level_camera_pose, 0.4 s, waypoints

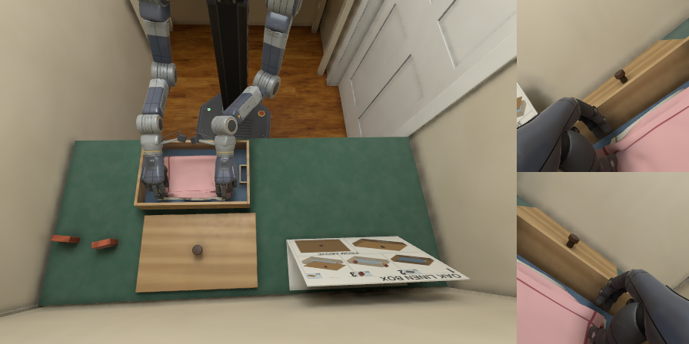R -298 889 235, 4 92 -38, 2 -38 -93, 30, tips 15 24 125, 24 69 126, 7 69 125, -10 40 66, -21 39 60. L -89 891 238, 1 93 -37, -3 38 93, 30, tips 15 -24 124, 24 -69 126, 6 -69 125, -10 -41 66, -21 -39 59. Base. Camera 1735, 5 94 33, 100 -5 0
R426722309504592462502462407030t500500500i500500500m500500500r500500500l500500500 L478723309501593463497538593030t500500500i500500500m500500500r500500500l500500500 B500500500

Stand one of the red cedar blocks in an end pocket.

R425719306505592461502461408030l501500500 L478719307501592461497539592031
